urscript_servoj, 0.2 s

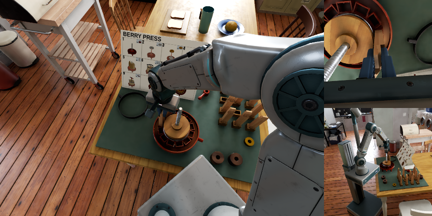R joints -61 24 22 116 -13 42 60, 146 434 193, 0 0 -100, -51 86 0, 10. Torso joints 520. Base. Head 52 61. Camera -36 202 764, 30 39 -87, 79 -61 0
servoj([-1.0597, 0.4271, 0.3764, 2.0218, -0.2232, 0.7314, 1.0428])
rq_move(233)
set_torso([0.520])
set_base([0.000, 0.000, 0.0000])
set_head([0.9113, 1.0621])

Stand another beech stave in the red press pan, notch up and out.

servoj([-1.0610, 0.4298, 0.3750, 2.0237, -0.2252, 0.7268, 1.0447])
rq_move(200)
set_base([0.000, 0.000, 0.0002])
